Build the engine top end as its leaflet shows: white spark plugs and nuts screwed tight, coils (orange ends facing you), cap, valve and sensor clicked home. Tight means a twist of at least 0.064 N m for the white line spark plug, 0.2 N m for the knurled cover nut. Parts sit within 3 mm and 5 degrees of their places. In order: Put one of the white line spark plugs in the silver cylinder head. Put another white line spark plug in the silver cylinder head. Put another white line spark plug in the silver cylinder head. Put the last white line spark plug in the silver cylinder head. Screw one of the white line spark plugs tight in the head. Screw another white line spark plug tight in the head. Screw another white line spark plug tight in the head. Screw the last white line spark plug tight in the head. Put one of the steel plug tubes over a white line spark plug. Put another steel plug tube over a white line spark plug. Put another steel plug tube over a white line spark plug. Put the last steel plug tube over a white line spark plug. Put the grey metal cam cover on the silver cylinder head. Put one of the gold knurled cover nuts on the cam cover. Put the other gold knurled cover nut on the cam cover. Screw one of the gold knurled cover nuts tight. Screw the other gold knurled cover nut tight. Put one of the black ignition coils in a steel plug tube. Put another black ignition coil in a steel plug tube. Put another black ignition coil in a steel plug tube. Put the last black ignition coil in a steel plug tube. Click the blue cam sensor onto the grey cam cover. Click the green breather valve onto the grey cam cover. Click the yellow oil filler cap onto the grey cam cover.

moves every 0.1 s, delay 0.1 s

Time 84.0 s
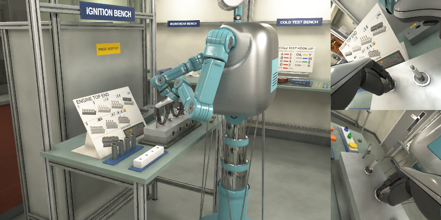C514 R516616677500600500600500499005t515536624i524558626m506554625e549544703 L497616641499600500600501496006t515464625i524445625m506442626e538583569

R499500500500534500500m500497499 L500501500500534500500m500508496
R499501500500549500500t502510497i498492497e514507531 L500501499500550499500
R500501501500554500500 L501501499500555499500t500488496i499505498
R500501501500555501500t503511497i498492497 L501500499500556499500t499487496
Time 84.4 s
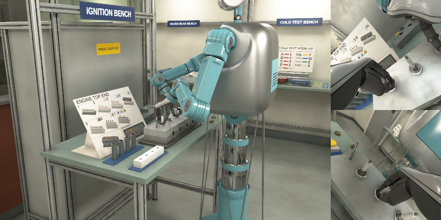C514 R516616677500600501591500458004t514537624i524558626m506553624e552545709 L497616640500600499589500455005t517464624i524445625m506443626e531577558

R500501501500556501500t503513496i498491497m500497499 L502501499500556499500
R500500501499554500500e538510542 L502501499500555499500
R500501501499552500500 L501501499501552499500e459461497
R501501500499550501500t504513496 L501501499501550499500e458460508
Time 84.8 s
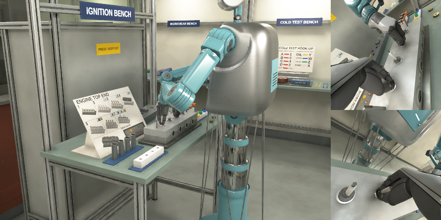C514 R516616678500600501532501405003t514537624i525558626m506553624e566550728 L497616640499600498528499404005t516463624i524446625m506442626e513561546

R501500500499549501500 L500501498500549499500e464468517
R501501499499548501500e539517514 L499501498499548499500
R501501499500549500500e539525504 L499501499500549499500
R502501499500550500500 L499501499500550499500
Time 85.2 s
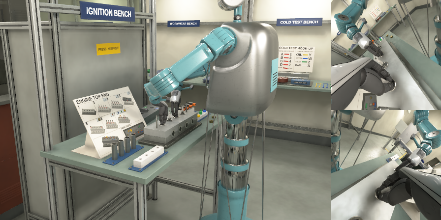C514 R516616678500600501461501408003t513537624i524557626m506552624e582554738 L497616640499600499458499409005t516463624i524446625m506442626e499549553

R501501498500552500500 L499501499500552499500
R501501498500554501500 L499501499499555500500
R501500498500555501500t506514495m500499499 L499501499499556500500
R500500498501556501500 L499501499499556500500
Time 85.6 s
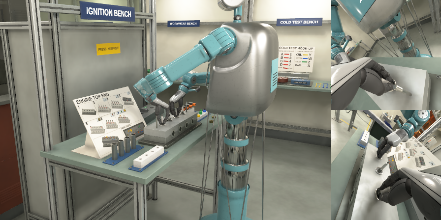C514 R516616678501600500408501460003t513537624i524557626m506552624e595566733 L496616640499600500407500464005t516463624i524446625m506442626e494549570

R500500498501556501500 L499501500499555500500t498488496m500508497e496492549
R500500498501556501500 L499501500499555500500
R499500498501556500500 L499501500499556501500
R499500497501555500500 L500501500499555501500e501490532
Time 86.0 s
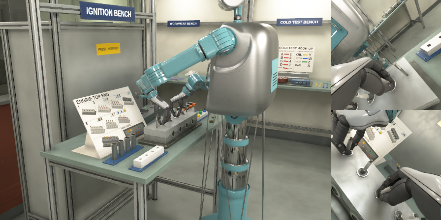C514 R517616678500600500408500540003t513537624i524557626m506552624e598579712 L496616640500600501410500543005t516463624i524446625m507442626e492546590

R500499497501538500500 L499501500499537500500
R499499498501516500500t507514496i498491497m500499500 L499501500499515500500
Lt495488496i499504499m500505498
Lt495487495i499505498
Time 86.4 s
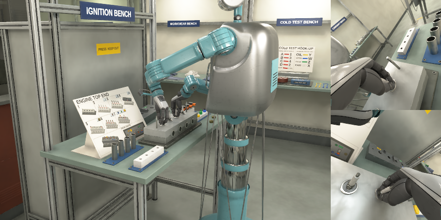C514 R517616678499600500442500582003t513537624i525558626m506553624e594582695 L496616640500600500445500583004t518463624i524445625m506444625e492544599

Rt507512496 Lt495489496i499504499
Rt503505499i499496499m500499500 L499501499500500500500t498496499i500502499m500502499
Rt500499500i500501500m500501500 Lt500501500i500499500m500500499
Rt500499500i500501500 Lt500501500m500499500
Rt500498500i500502500m500503500 Lt500502500i500498500m500498500
Rt501498500i500502500m500503500 Lt500502500i500497500m500497500
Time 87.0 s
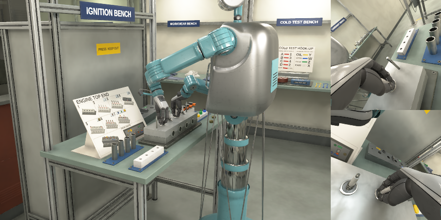C514 R517616678499600500442500582006t512535625i525559626m506553624e593582695 L496616640500600500445500584007t519465625i524444625m507443625e492544599

Rt501496499i500505499m500507500 Lt499504500i500495500m500495500
Rt502492500i499507500m500513501 Lt498507500i500492501m500491500
Rt502493500i499505500m501514501 Lt497505500i500494500m500494500
Rt502496500 Li500496500m500497500
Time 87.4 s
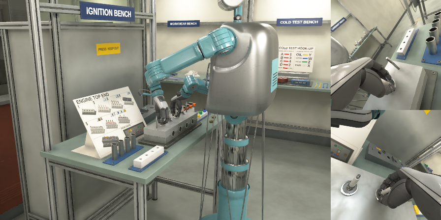C514 R517616678499600500442500582019t514530624i525565626m506562625e593582695 L496616640500600500445500583019t518470625i524438625m507435625e492544599

Rt501500500m500501500
Lt499500500
R500500500500498499500m500497500 L500500500500499500500
R500501500500481499500 L500500500500482500500
